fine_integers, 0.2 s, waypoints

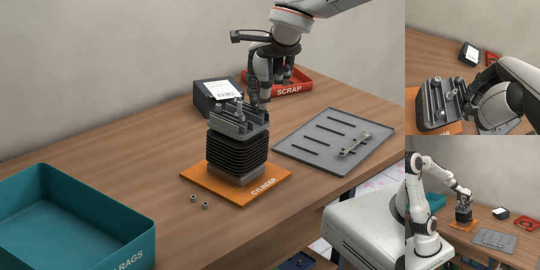R 478 143 213, -1 1 -100, 92 -38 -1, 13, tips 21 49 176, 34 84 178, 9 84 178, -14 57 94, -30 55 84. Base. Camera -661 964 904, 75 -44 -49, -49 -87 2
47763,14254,21277,-26020,-17439,74,1316,2090,4942,17647,3391,8410,17810,931,8366,17825,-1397,5688,9351,-3000,5542,8423,0,0,0

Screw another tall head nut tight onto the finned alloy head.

47751,14087,20941,-23929,-20316,-74,550,2090,5442,17647,3391,7910,17810,931,7766,17825,-1400,5691,9351,-2962,5553,8472,-4,4,0
